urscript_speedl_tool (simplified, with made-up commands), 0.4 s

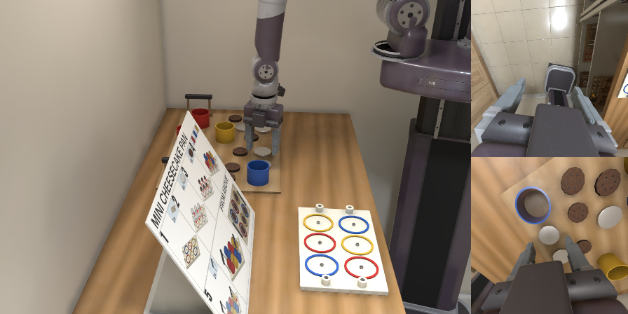R 76 666 1296, 0 100 0, -94 0 35, 61. L 661 500 827, 0 100 0, -95 0 32, 94. Base. Camera 1594, 0 47 88, 100 0 0

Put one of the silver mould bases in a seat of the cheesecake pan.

right: speedl(in_tool([-0.001, -0.003, 0.021, 0.00, 0.00, 0.00]), a=5)
right: rq_move(90)
left: speedl(in_tool([0.000, 0.000, 0.000, 0.00, 0.00, 0.00]), a=5)
left: rq_move(0)
set_base([0.000, 0.000, 0.000])
